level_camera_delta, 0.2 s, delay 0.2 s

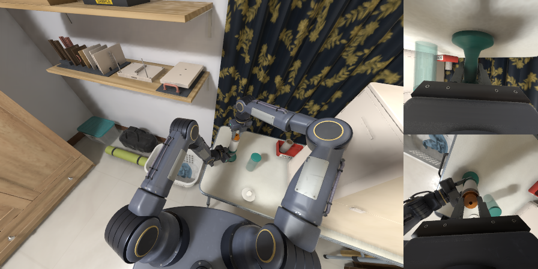R 203 605 499, 1 100 -1, 96 0 27, 30. L 204 780 500, 78 45 44, -50 -1 87, 31. Base. Camera 842, 0 77 64, 100 0 0

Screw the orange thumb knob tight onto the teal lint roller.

R500508501501500500470 L501503500500500500469 B500500500
